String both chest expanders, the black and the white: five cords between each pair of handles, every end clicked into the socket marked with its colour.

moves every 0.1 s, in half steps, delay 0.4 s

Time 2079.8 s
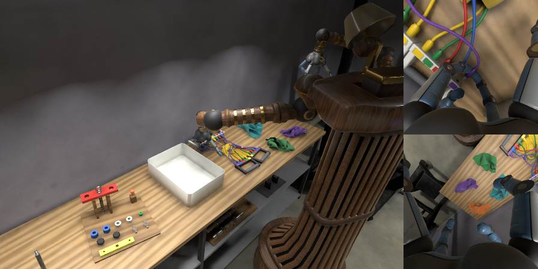C532 R693654696500600500430500572163t500352655i579501679m500535632r420500679e795606681 L518780653511599511576499435163t500649655i512500676m500466632r483500679e524663552

hold
L502496500
hold
hold
hold
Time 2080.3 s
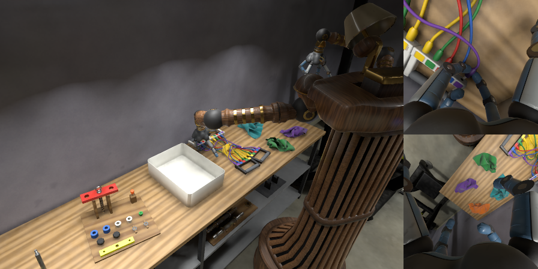C532 R693654696500600500430500572163t500352655i579501679m500535632r420500679e795606681 L515781655512599510567499426163t500649655i512500676m500466632r483500679e524664556

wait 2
L500498500500502502500
L498498502
L498496502502502500500
L498496502
hold
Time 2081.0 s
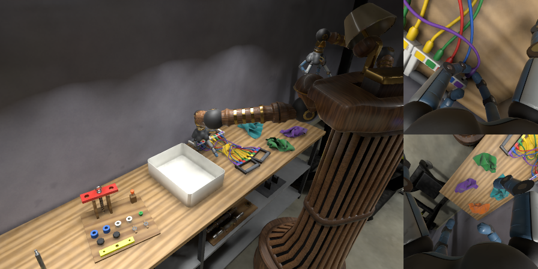C532 R693654696500600500430500572163t500352655i579501679m500535632r420500679e795606681 L515781655511599510567500426163t500649655i512500676m500466632r483500679e524664556

L500498502
L500498502
L500496502
L500496500
hold
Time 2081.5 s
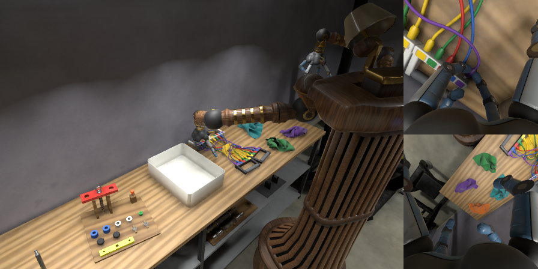C532 R693654696500600500430500572163t500352655i579501679m500535632r420500679e795606681 L514781656512599511566500425163t500649655i512500676m500466632r483500679e524664556

hold
hold
hold
hold
hold
L496498501500504500500
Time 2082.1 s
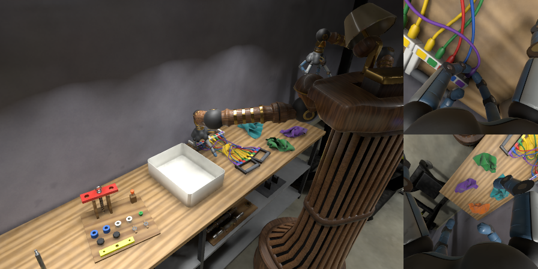C532 R693654696500600500430500572163t500352655i579501679m500535632r420500679e795606681 L514781657512599511566500425163t500649655i512501676m500466632r483500679e524665557

L492498503500506500500
L493498505
hold
L498496502500500502500
hold
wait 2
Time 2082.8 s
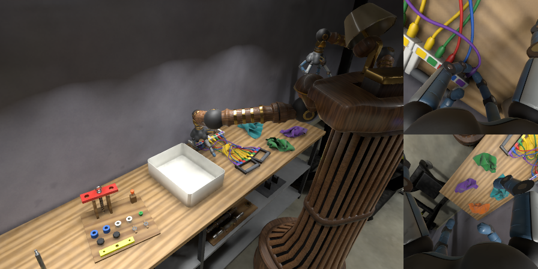C532 R693654696500600500430500572163t500352655i579501679m500535632r420500679e795606681 L512781657512599510564500423163t500649655i512503676m500466632r483502678e524665558

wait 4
L499498504500498500500
L497498505
L497496505
hold
hold
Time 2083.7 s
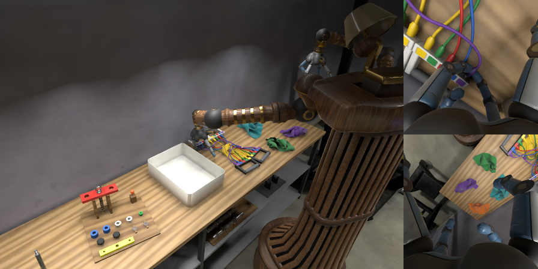C532 R693654695500600500430500572163t500352655i579501679m500535632r420500679e795606681 L512781657512599510564500423163t500649655i512503676m500466632r483502678e524665558

hold
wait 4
L497498505500498502500
L495498507
hold
hold
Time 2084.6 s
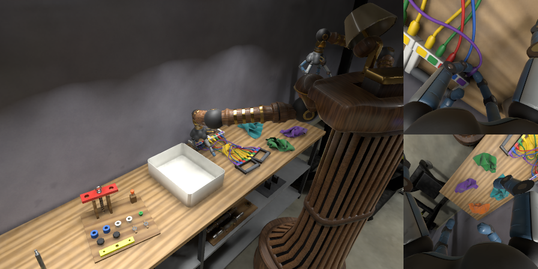C532 R693654695500600500430500572163t500352655i579501679m500535632r420500679e795606681 L512781658512599510565500424163t500649655i512505676m500466632r483503678e524665559

hold
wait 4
L499496504
L497496507
L497498507
hold
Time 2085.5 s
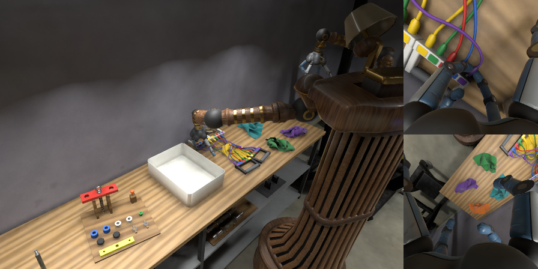C532 R693654695500600500430500572163t500352655i579501679m500535632r420500679e795606681 L511781659512599510565500424163t500649655i511505676m500466632r483504678e524666560

L498498502
hold
hold
hold
hold
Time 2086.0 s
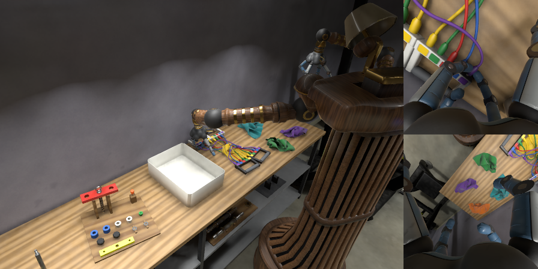C532 R693654695500600500430500572163t500352655i579501679m500535632r420500679e795606681 L511781659512599510565500424163t500649655i511505676m500466632r483505678e525666561

L497498505
L495498505
hold
L497498505
hold
L498498502
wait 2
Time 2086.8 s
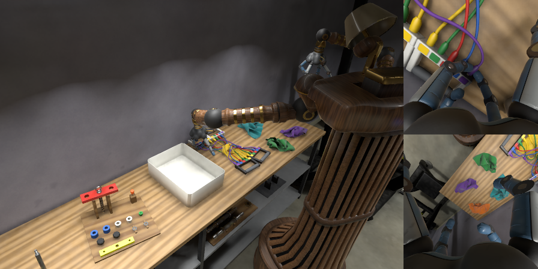C532 R693654695500600500430500572163t500352655i579501679m500535632r420500679e795606681 L511781660512599510565500424163t500649655i511506676m500466632r483506678e525666561

hold
L502498498
L503498495
hold
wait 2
Li508500501r501500500
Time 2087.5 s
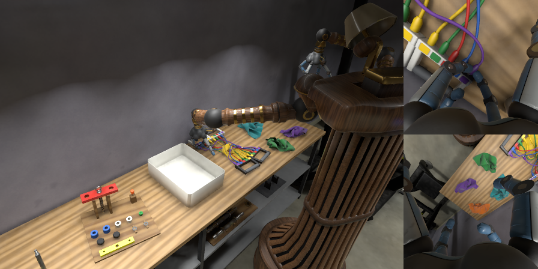C532 R693654696500600500430500572163t500352655i579501679m500535632r420500679e795606681 L511781660511599510565500424163t500649655i511504676m500466632r484504678e525666561

Lr500501500
Li508500501
Li508500500r500499500
Li508499500
Li508499500
Li508498501
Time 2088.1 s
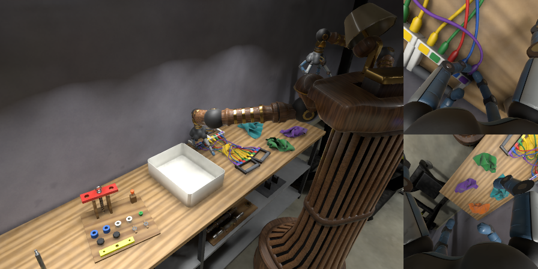C532 R693654696500600500430500572163t500352655i579501679m500535632r420500679e795606681 L511781660511599510565500424163t500649655i514503675m500466632r484504678e525666560

Li505498503
Li500499503
Li492499500
Li492500500
Li493501499
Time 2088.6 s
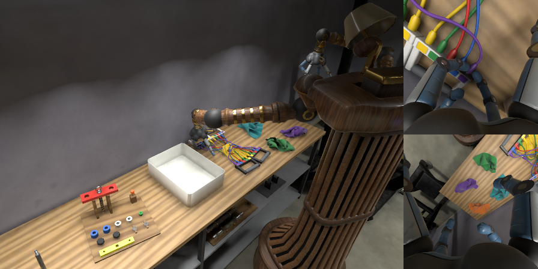C532 R693654696500600500430500572163t500352655i579501679m500535632r420500679e795606681 L511781660511599510565500424163t500649655i521502673m500466632r484503678e524666560

Li497502500
Li500502501
L507498493i504503501e500496502
L512498488i507502500e499494496
L516498484i508502500e499498492
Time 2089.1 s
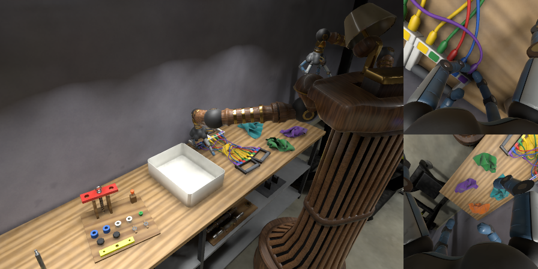C532 R693654696500600500430500572163t500352655i579501679m500535632r420500679e795606681 L511781660511599510565500424163t500649655i515502675m500466632r484503678e525666560

L518498483i508500500e499498492
L518498485496496503500i503498501
L514498486493492507500i498497501
L513500490491492509500i494497501r499499500
L507500495491492509500i493498500r499498500
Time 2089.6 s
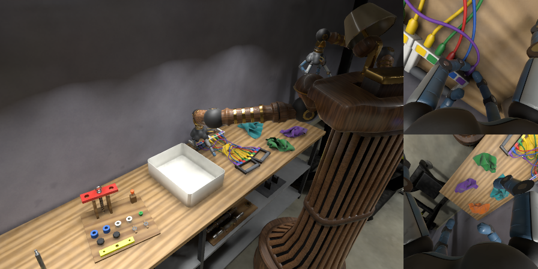C532 R693654696500600500430500572163t500352655i579501679m500535632r420500679e795606681 L513781657511599510565500424163t500649655i519504675m500466632r484503678e524664558

L503498495i495499501
L504498497i498499502
Li500499502
Lr500499501
hold
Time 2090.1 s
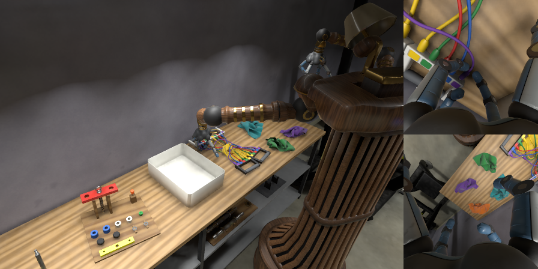C532 R693654696500600500430500572163t500352655i579501679m500535632r420500679e795606681 L515781654505600505570500428163t500649655i518501676m500466632r484502678e524661560

hold
hold
L506498499r500500499
L510498501500498500500r499500499
hold
Lr499500500
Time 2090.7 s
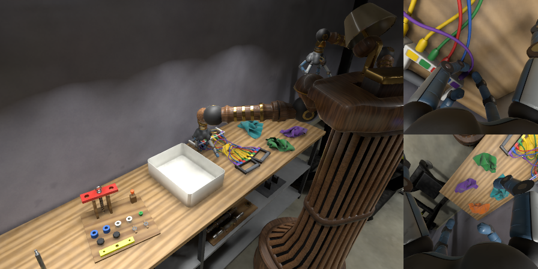C532 R693654696500600500430500572163t500352655i579501679m500535632r420500679e795606681 L516781654504600504570500429163t500649655i517500679m500466632r483500679e524661560

hold
Lr500500501
Li492500499r508500499
Lr508500499
Li491500498r509500498
Li489500496r508500497
Li487501494r507500497
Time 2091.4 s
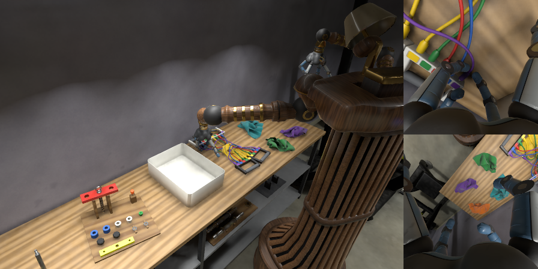C532 R693654696500600500430500572163t500352655i579501679m500535632r420500679e795606681 L517782654504600504571500429163t500649655i516500678m500466632r482500679e524661560

Li486501492
Li483501490r508500496
Lr514500493
Lr515499491
Lr517499490
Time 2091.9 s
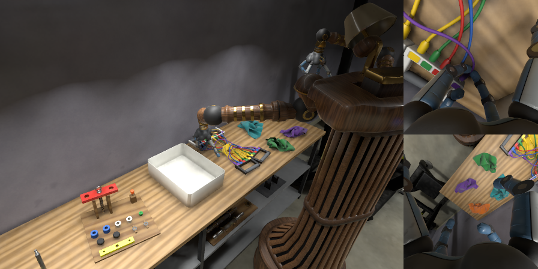C532 R693654696500600500430500572163t500352655i579501679m500535632r420500679e795606681 L517781655504600504571500429163t500649655i510500679m500466632r488500679e524661560

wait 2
L498498500
L497500505r517498490
L495500507500502500500
L493500505
L494500503502500500500i493498495r511497494
Li492495494r516494491
Li490492493r517491490
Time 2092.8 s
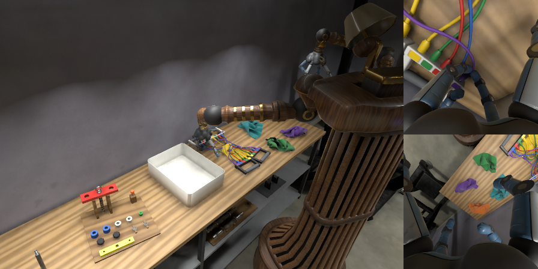C532 R693654695500600500430500572163t500352655i579501679m500535632r420500679e795606681 L516782655504600504570500429163t500649655i510501679m500466632r489501679e524661560

Li485490490r517489489
Li483488489r516488489
Li483492490r516492489
Li483498490r516497490
Lr517499490
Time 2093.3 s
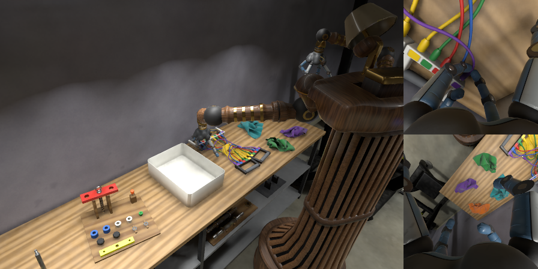C532 R693654695500600500430500572163t500352655i579501679m500535632r420500679e795606681 L515782655505600504570499429163t500649655i512502679m500466632r490502678e524662561

Li484498490
Lr516496490
hold
hold
hold
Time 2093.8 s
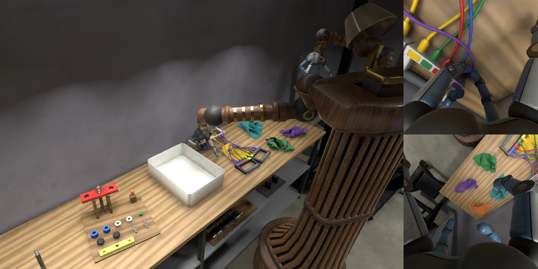C532 R693654696500600500430500572163t500352655i579501679m500535632r420500679e795606681 L515782655505600504570499429163t500649655i512502678m500466632r490502678e524662561

Li485497491
Lr516496490
hold
Lr515496490
hold
L498498502
L495496505
L491496507
L490496512
L488496514r515494490
L486498514r515494490
L486498512i486491492
L487496510i485491491r516493490
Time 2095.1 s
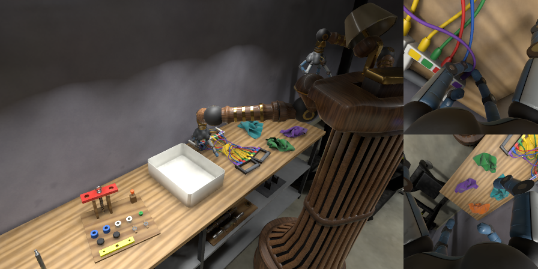C532 R693654695500600500430500572163t500352655i579501679m500535632r420500679e795606681 L515782656505600504570499429163t500649655i512505678m500466632r490506678e524662561

L489496510
Lr516493490
hold
hold
L489496508
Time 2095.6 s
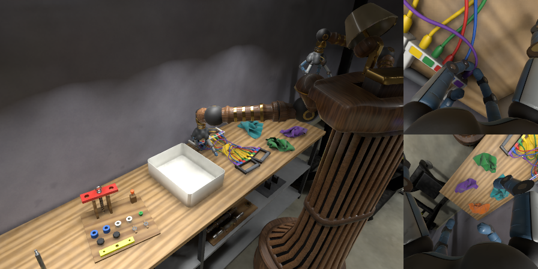C532 R694654695500600500430500572163t500352655i579501679m500535632r420500679e795606681 L514782657506600504570499429163t500649655i512510678m500466632r490511677e524663563

L485498508
L488498512e502500516
L488496514e501496522
L486496512e502502514
L483498511e502504512
L485498510e502502512
hold
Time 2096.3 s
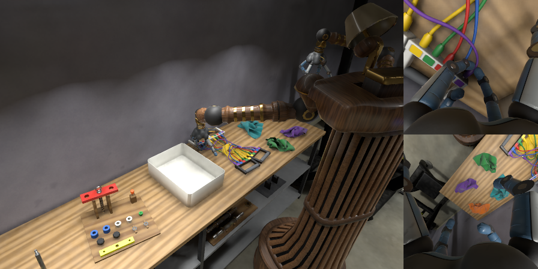C532 R694654695500600500430500572163t500352655i579501679m500535632r420500679e795606681 L513782658506600504570499428163t500649655i512512678m500466632r490514677e524663564

L489496510
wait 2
L487496510
L486496512
L486498514
L488498514
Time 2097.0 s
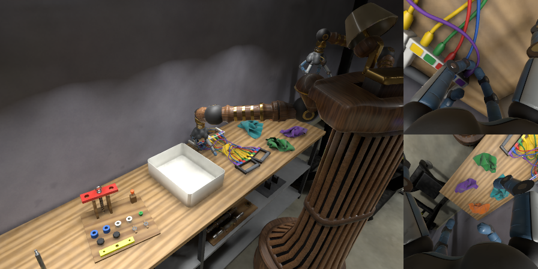C532 R694654695500600500430500572163t500352655i579501679m500535632r420500679e795606681 L512782658506600504570498428163t500649655i513514678m500466632r490515676e524663565

L486498514
L484498513
L486498512
hold
hold
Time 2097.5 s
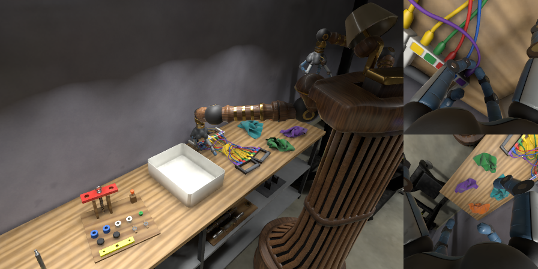C532 R694654695500600500430500572163t500352655i579501679m500535632r420500679e795606681 L512782659506600503570498428163t500649655i513516678m500466632r490516676e525663566

L497496505
L508496497
L513496490
L514494488
L511496492
L506496497
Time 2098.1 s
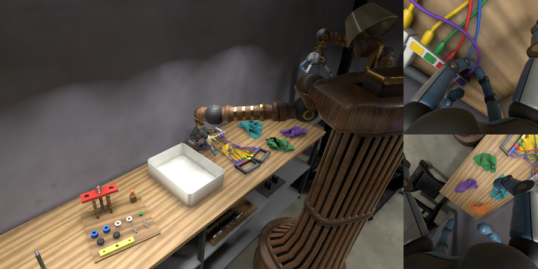C532 R694654695500600500430500572163t500352655i579501679m500535632r420500679e795606681 L512782659506600504570499428163t500649655i513516678m500466632r490515676e525663565

Li483496490r516500490
Li483497490
Li503495500r493500501
Li505492500r492500501
Li506489500r492500501
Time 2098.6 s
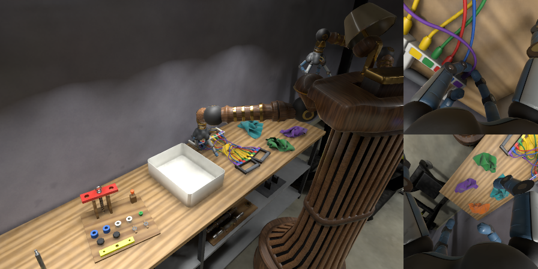C532 R693654696500600500430500572163t500352655i579501679m500535632r420500679e795606681 L514782657505600504570500429163t500649655i513504679m500466632r490503677e524662562

Li507488501r492500500
Li507488502r497500499
Li505490503r500500499
Li500493502
Li496496500r502500500
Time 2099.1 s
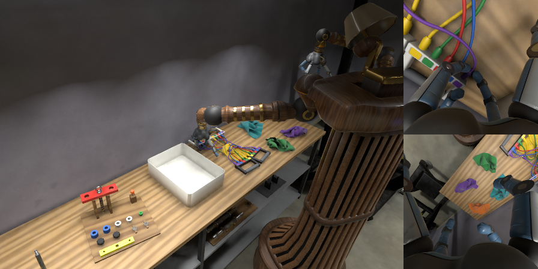C532 R693654695500600500430500572163t500352655i579501679m500535632r420500679e795606681 L514781656505600505570500429163t500649655i515499677m500466632r483503678e524662561

Li495499500
Li497501501
Li499503501
Li502503501
Li505503501
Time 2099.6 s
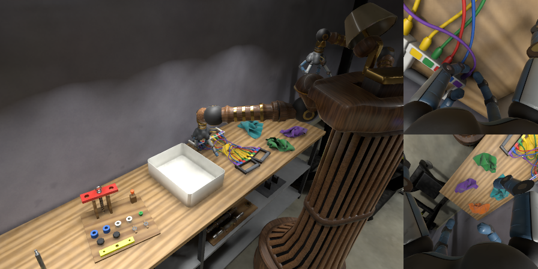C532 R694654696500600500430500572163t500352655i579501679m500535632r420500679e795606681 L515781656505600505570500428163t500649655i513498678m500466632r482503677e524662561

Li508501501
Li508499501
L505498495i508497501
L509498495i506494501
L509498495i502494501
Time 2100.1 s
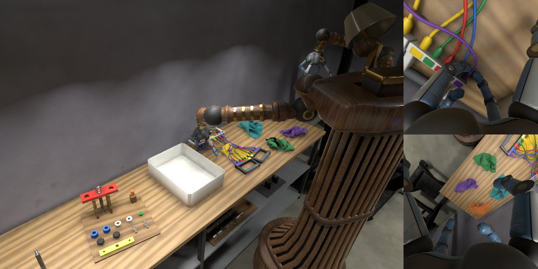C532 R693654696500600500430500572163t500352655i579501679m500535632r420500679e795606681 L514781657505600505570500429163t500649655i514502679m500466632r483503677e524662561

L509496495i498494501
L505496495i492497499
Li492502499
L502498498i493506499
Li495509498
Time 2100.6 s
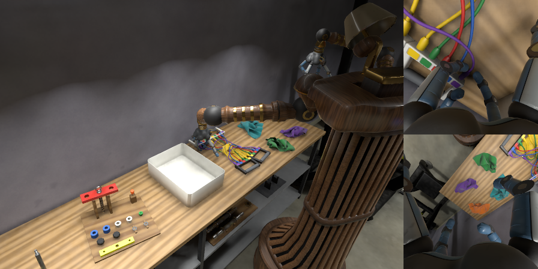C532 R693654696500600500430500572163t500352655i579501679m500535632r420500679e795606681 L515781655505600505570500429163t500649655i518497679m500466632r483503677e524662560

Li499509498
Li502505499
Li504498501r500498501
Li503495501
Lr500497501
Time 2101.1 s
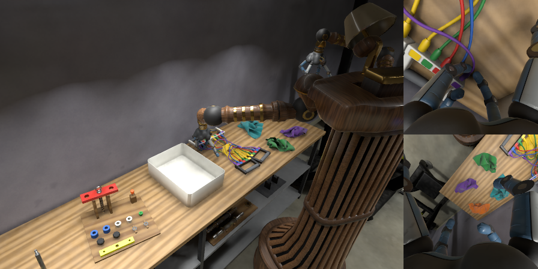C532 R693654696500600500430500572163t500352655i579501679m500535632r420500679e795606681 L516781655505600505570500429163t500649655i511502678m500466632r483503677e524661560

Lr500498501
hold
L503498495498500502500
L505498493
hold
hold
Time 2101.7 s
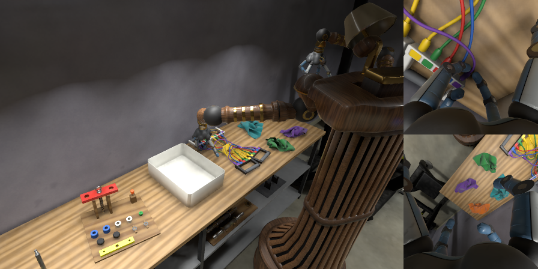C532 R693654696500600500430500572163t500352655i579501679m500535632r420500679e795606681 L516781655505600505570500429163t500649655i514501679m500466632r482500678e524661560

hold
Li491499497r508500499
hold
Lr509500498
Li495500498r508500497
hold
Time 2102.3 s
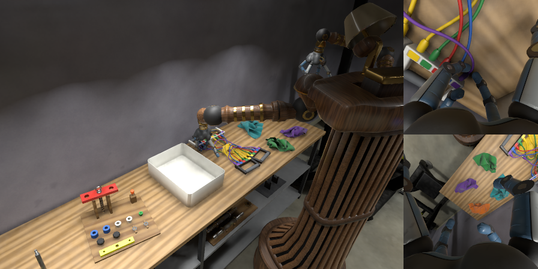C532 R693654696500600500430500572163t500352655i579501679m500535632r420500679e795606681 L516781654504600504570500429163t500649655i514501679m500466632r482500679e524661560

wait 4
L500500502
L497500505
L495500507i494500497r509500496
L495500507502500500500i493499496r515498492e502502512
Li488497493r516496491
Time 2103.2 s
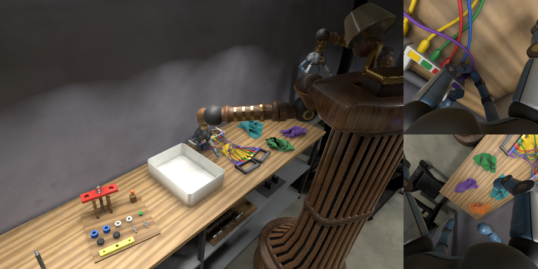C532 R693654696500600500430500572163t500352655i579501679m500535632r420500679e795606681 L516781654504600504570500429163t500649655i511500679m500466632r488500679e524661560

L498500502i484494490r517492490
Li483491490r517490490
Li483489489r517488489
Li483488489r517488489
Li483492490r517492490
